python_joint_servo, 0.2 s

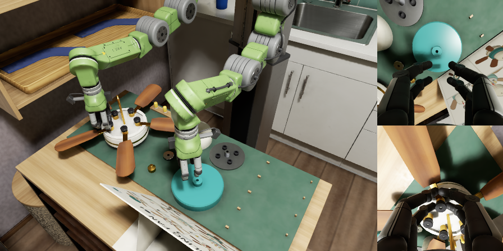R joints -18 42 27 32 136 126 -89, 646 -17 108, 0 0 -100, -46 -89 0, 0, tips 19 -9 142, 18 4 141, -18 18 146, -18 -16 146. L joints 18 3 70 40 119 149 -13, 534 349 140, 0 0 -100, 40 92 0, 31, tips 19 23 146, 18 -23 147, -18 -24 147, -18 23 146. Torso joints 743. Base. Camera 812 760 786, -41 -59 -69, -81 59 -3
right.servo_j([-0.308, 0.740, 0.464, 0.560, 2.373, 2.193, -1.556])
right.gripper.move(0.000)
right.move_thumb(0.019, -0.009, 0.142)
right.move_index(0.018, 0.004, 0.141)
right.move_middle(-0.018, 0.018, 0.146)
right.move_ring(-0.018, -0.016, 0.146)
left.servo_j([0.322, 0.054, 1.217, 0.703, 2.075, 2.602, -0.229])
left.gripper.move(0.031)
left.move_thumb(0.019, 0.023, 0.146)
left.move_index(0.018, -0.023, 0.147)
left.move_middle(-0.018, -0.024, 0.147)
left.move_ring(-0.018, 0.023, 0.146)
torso.move(0.743)
base.move(0.000, 0.000, 0.000)

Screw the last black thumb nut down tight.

right.servo_j([-0.304, 0.704, 0.451, 0.650, 2.329, 2.259, -1.114])
right.gripper.move(0.020)
right.move_thumb(0.019, -0.019, 0.145)
right.move_index(0.018, 0.017, 0.145)
right.move_middle(-0.018, 0.015, 0.145)
right.move_ring(-0.018, -0.013, 0.145)
left.move_thumb(0.019, 0.024, 0.147)
left.move_middle(-0.018, -0.023, 0.147)
